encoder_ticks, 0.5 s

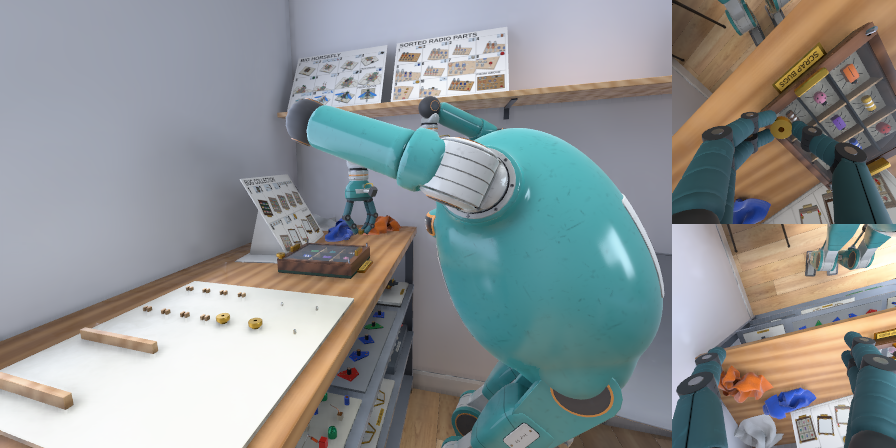R joints 143 116 -83 129 125 -110 -42, 291 -359 246, 0 0 -100, 0 100 0, 126, tips 0 -75 146, 12 74 147, -12 74 147. L joints 131 33 -88 97 -69 79 146, 413 -64 105, -1 0 -100, 53 85 0, 16, tips 0 16 145, 12 -16 146, -12 -18 146. Torso joints 414. Base. Camera -43 822 299, 51 -84 -17, -86 -52 -3
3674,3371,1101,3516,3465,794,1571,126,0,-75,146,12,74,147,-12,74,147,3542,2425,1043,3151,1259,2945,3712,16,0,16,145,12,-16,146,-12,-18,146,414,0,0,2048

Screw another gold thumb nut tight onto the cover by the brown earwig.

3673,3373,1100,3517,3464,795,1570,126,0,-75,146,12,74,147,-12,74,147,3533,2341,1021,3062,1246,2919,3805,1,0,2,139,12,-4,142,-12,-8,143,414,0,0,2048
